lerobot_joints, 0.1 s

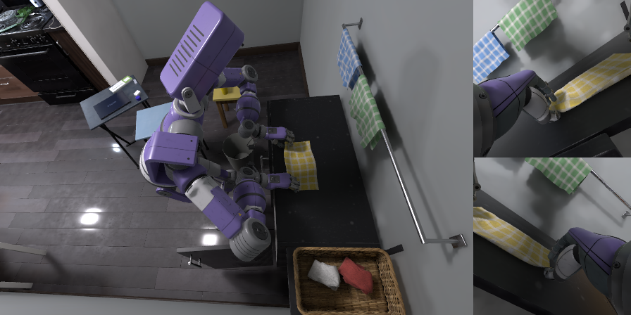R joints 99 47 -125 134 -20 -91 115, 438 -131 827, 48 0 -88, 88 -1 48, 22, tips 15 28 124, 21 66 126, 4 66 126, -13 66 122. L joints 78 44 -100 132 -23 -90 98, 440 87 826, 47 -1 -88, -88 1 -47, 22, tips 15 -28 125, 21 -65 125, 4 -65 126, -13 -66 122. Torso joints 404. Base. Camera 349 -537 1750, -14 52 -84, 99 3 -15
{"right_j1.pos": 99.0, "right_j2.pos": 46.8, "right_j3.pos": -124.9, "right_j4.pos": 134.2, "right_j5.pos": -20.1, "right_j6.pos": -91.1, "right_j7.pos": 114.7, "right_grip.pos": 23, "right_thumb_x.pos": 15.3, "right_thumb_y.pos": 28.2, "right_thumb_z.pos": 124.0, "right_index_x.pos": 20.8, "right_index_y.pos": 65.6, "right_index_z.pos": 125.5, "right_middle_x.pos": 3.9, "right_middle_y.pos": 65.6, "right_middle_z.pos": 125.8, "right_ring_x.pos": -12.6, "right_ring_y.pos": 65.7, "right_ring_z.pos": 121.5, "left_j1.pos": 77.8, "left_j2.pos": 43.8, "left_j3.pos": -100.0, "left_j4.pos": 131.8, "left_j5.pos": -22.7, "left_j6.pos": -89.9, "left_j7.pos": 97.6, "left_grip.pos": 23, "left_thumb_x.pos": 14.9, "left_thumb_y.pos": -28.0, "left_thumb_z.pos": 124.8, "left_index_x.pos": 21.1, "left_index_y.pos": -65.2, "left_index_z.pos": 125.4, "left_middle_x.pos": 3.7, "left_middle_y.pos": -65.3, "left_middle_z.pos": 125.6, "left_ring_x.pos": -12.5, "left_ring_y.pos": -65.9, "left_ring_z.pos": 121.8, "t1.pos": 404.2, "forward.pos": 0.0, "left.pos": 0.0, "turn_left.pos": 0.0}

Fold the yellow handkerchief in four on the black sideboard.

{"right_j1.pos": 99.1, "right_j2.pos": 47.1, "right_j3.pos": -124.7, "right_j4.pos": 135.5, "right_j5.pos": -19.5, "right_j6.pos": -91.6, "right_j7.pos": 114.1, "right_grip.pos": 24, "right_thumb_x.pos": 15.3, "right_thumb_y.pos": 28.1, "right_thumb_z.pos": 124.3, "right_index_x.pos": 20.8, "right_index_y.pos": 65.7, "right_index_z.pos": 125.5, "right_middle_x.pos": 3.9, "right_middle_y.pos": 65.7, "right_middle_z.pos": 125.8, "right_ring_x.pos": -12.1, "right_ring_y.pos": 65.0, "right_ring_z.pos": 122.0, "left_j1.pos": 77.6, "left_j2.pos": 44.0, "left_j3.pos": -99.9, "left_j4.pos": 133.0, "left_j5.pos": -22.2, "left_j6.pos": -91.0, "left_j7.pos": 96.9, "left_grip.pos": 23, "left_thumb_x.pos": 14.7, "left_thumb_y.pos": -28.1, "left_thumb_z.pos": 124.8, "left_index_x.pos": 21.1, "left_index_y.pos": -65.4, "left_index_z.pos": 125.2, "left_middle_x.pos": 4.5, "left_middle_y.pos": -65.0, "left_middle_z.pos": 125.0, "left_ring_x.pos": -12.5, "left_ring_y.pos": -65.5, "left_ring_z.pos": 121.8, "t1.pos": 404.2, "forward.pos": 0.1, "left.pos": 0.0, "turn_left.pos": 0.0}
